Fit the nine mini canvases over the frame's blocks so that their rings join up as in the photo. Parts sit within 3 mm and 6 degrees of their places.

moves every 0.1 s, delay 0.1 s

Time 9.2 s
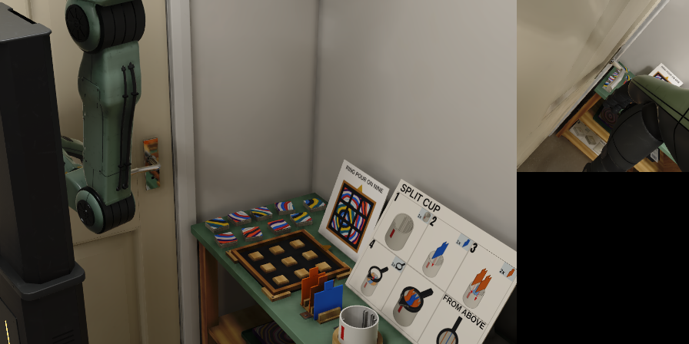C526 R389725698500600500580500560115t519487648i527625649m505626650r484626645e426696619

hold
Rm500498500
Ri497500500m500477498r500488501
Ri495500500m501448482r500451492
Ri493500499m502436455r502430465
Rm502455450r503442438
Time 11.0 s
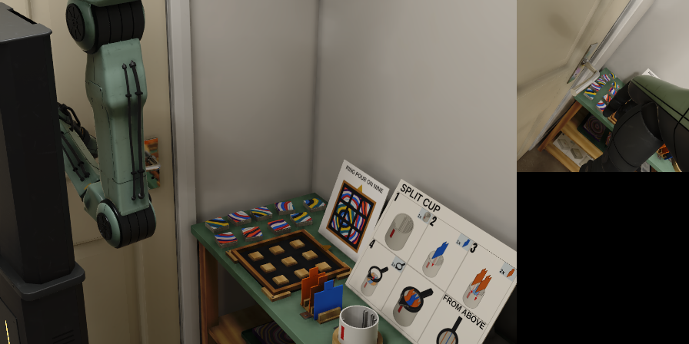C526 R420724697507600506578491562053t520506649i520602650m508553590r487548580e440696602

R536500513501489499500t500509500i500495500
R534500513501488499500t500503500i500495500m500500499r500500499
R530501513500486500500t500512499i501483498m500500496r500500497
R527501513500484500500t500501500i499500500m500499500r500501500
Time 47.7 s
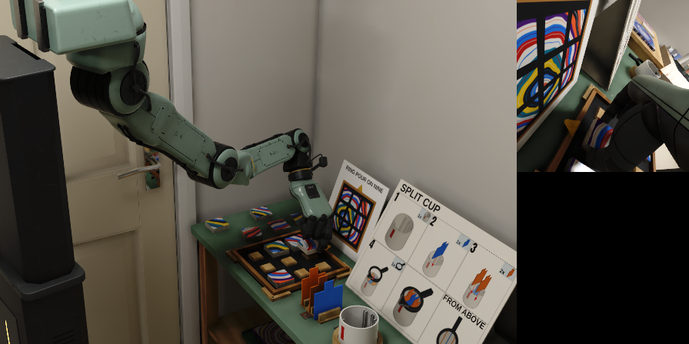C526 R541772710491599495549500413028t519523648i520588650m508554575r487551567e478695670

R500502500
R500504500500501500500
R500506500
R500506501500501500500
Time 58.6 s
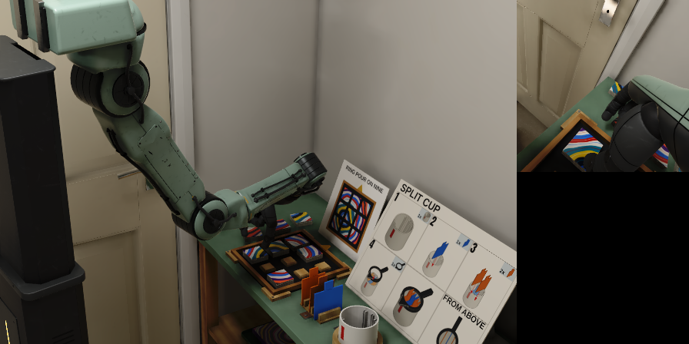C526 R502769716491599489424500565039t520516648i520596650m508553589r487548579e473712648

R496499523514466492500
R497501523516466494500
R498503523516467497500
R499505522516469499500
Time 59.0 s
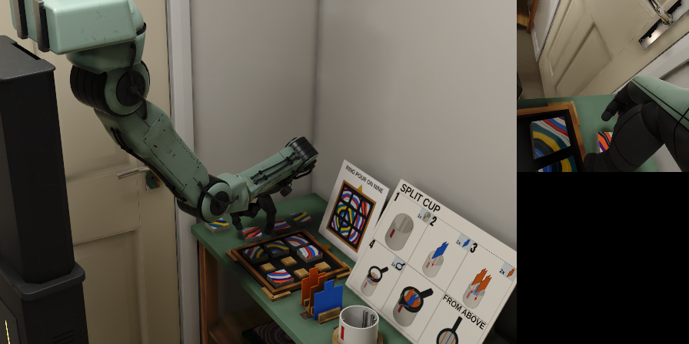C526 R501770727502599511401500517039t520516648i520596650m508553589r487548579e476706657

R499505520515471500500
R499504514510479500500
R500502509506488501500
R501501504503494501500
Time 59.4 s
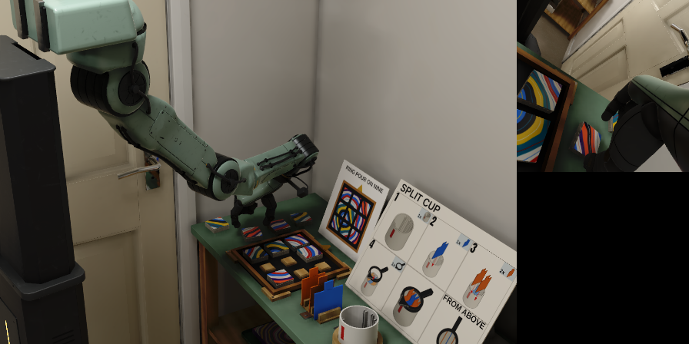C526 R500772735494596528402500479039t520516648i520596650m508553589r487548579e480698666

hold
hold
hold
R500505500
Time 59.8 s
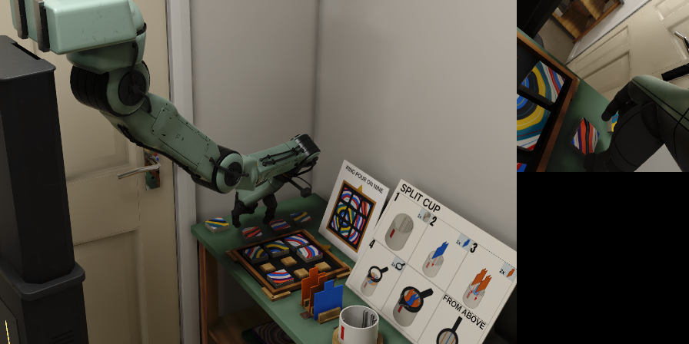C526 R500772736492595530403500476039t520516648i520596650m508553589r487548579e481697666

R500510499
R500513499
R500514500
R500511500
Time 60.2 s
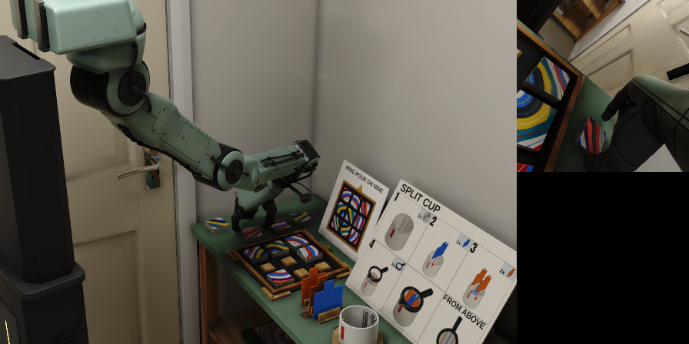C526 R500777736492595529403499476039t520516648i520596650m508553589r487548579e482695668

R500507500
hold
hold
R500500500
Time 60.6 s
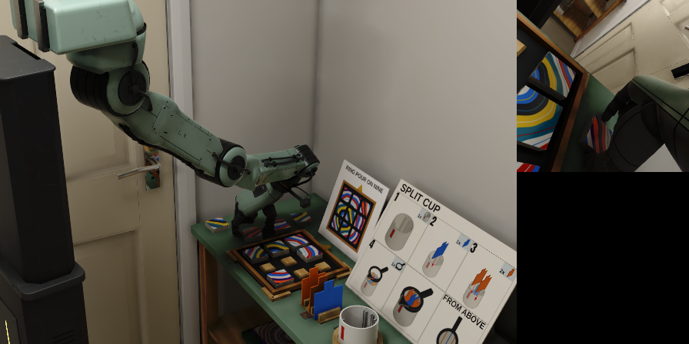C526 R500779736492595530403500476039t520516648i520596650m508553589r487548579e483694668

hold
Rt500501500i500498500
Rt500505500i500495500
Rt500508500i500492500
Rt500511500i500490500
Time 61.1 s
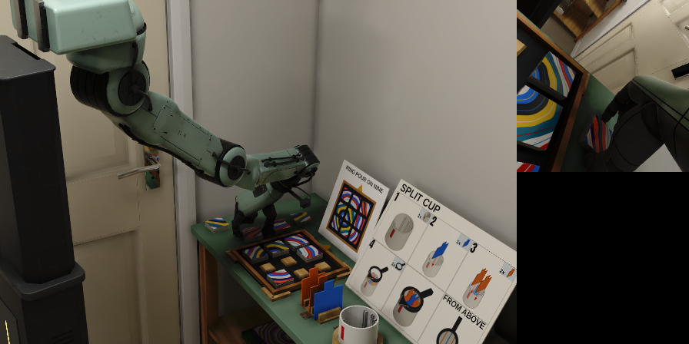C526 R500779736492595530403500476033t520520648i520591650m508553589r487548579e483694668

Rt500510500i501489500
Rt500499500i500498500
Rt501502499i501495499m500500499r500501499
Rt501507499i501491498m500500496r500500496
Rt501510498
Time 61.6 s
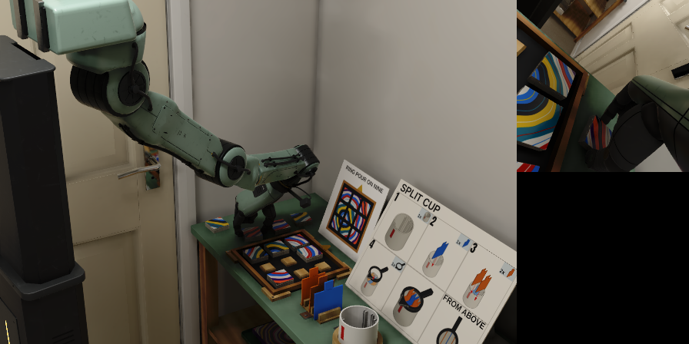C526 R500779736492595530403500476029t520522649i520587650m508553587r487549578e483694668

R501496501t501512498i501490498m500500496r500500496
R501492501m500500496r500500497
R500487499500501500500t500511499m500500496r500500497
R501484497500504500500m500500496r500501497
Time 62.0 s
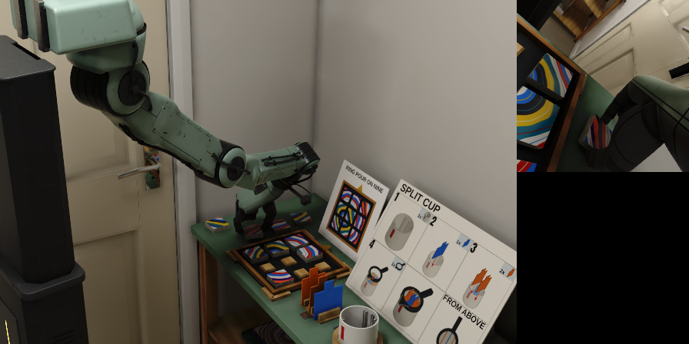C526 R501776736493595530403500477028t520523648i520587650m508553582r487548573e481696667

R506486494500512500500
R510489490500520500500m500500496r500501497
R513492486500526500500
R516495484500531500500m500501497r500501497
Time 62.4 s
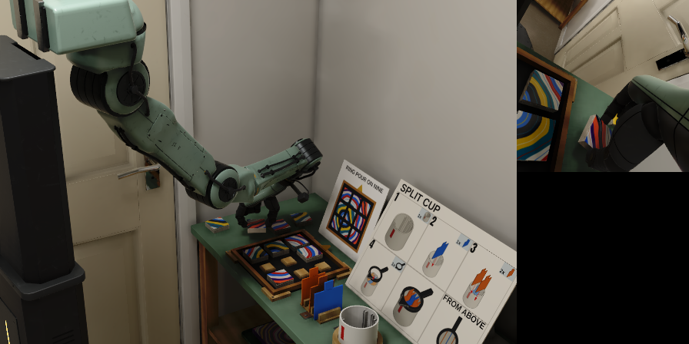C526 R505770732502595530400500505028t519523649i520587650m508553577r487550570e477706655

R517497483500535500500
R519498482501539500500
R520499481501541500500r500501499
R521499481500542500500
